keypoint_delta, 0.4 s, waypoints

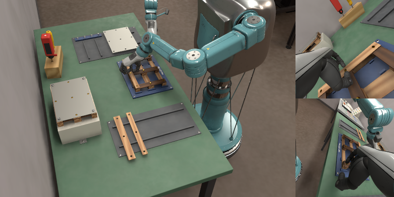R 34 952 1376, 6 100 -1, -11 0 -99, 21, tips 17 22 106, 17 72 108, 6 44 74. L -88 989 1178, -1 100 4, 95 0 32, 9, tips 18 -29 107, 18 -62 108, 6 -45 62. Base. Camera 1016, 0 70 71, 100 0 0

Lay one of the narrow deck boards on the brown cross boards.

R500500500499500504499500495t500499500i500500500m500500499 L501503499490500499507499505t500498499i501503499m500500500 B500499500
